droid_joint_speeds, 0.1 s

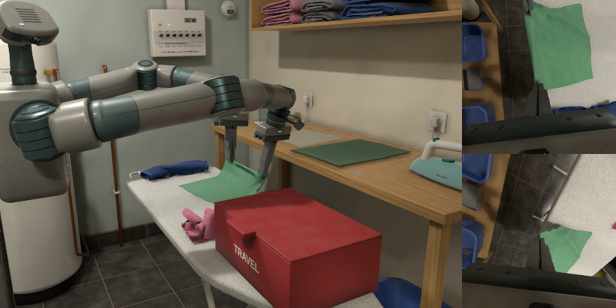R joints 101 16 -111 54 -57 83 107, 745 -114 955, -16 19 -97, -96 -28 10, 2. L joints 103 17 -113 62 -57 78 -45, 727 94 957, -12 -17 -98, -99 -9 14, 2. Torso joints 665. Base. Camera 38 -1261 1369, 44 86 -25, 89 -46 -2

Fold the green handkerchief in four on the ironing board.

[0.19, 0.31, -0.04, 0.79, -0.20, -0.41, 0.31, 1.00, 0.27, 0.22, -0.10, 0.81, -0.26, -0.43, 0.72, 0.99, 0.000, 0.000, 0.000, 0.00]
